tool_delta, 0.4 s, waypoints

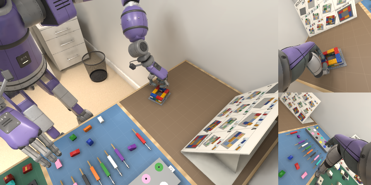R -284 430 200, 0 100 0, 85 0 -52, 96, tips 15 -12 123, 21 106 124, 4 106 125, -13 107 122. L 74 617 584, 0 100 0, -94 0 34, 5, tips 18 -32 105, 18 -62 107, 6 -43 74, -10 -40 66. Base. Camera 655, -3 75 67, 100 4 0

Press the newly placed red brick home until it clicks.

R500500500 L494501500500500398498t500500500i499501500m500499501r500500501 B500500500
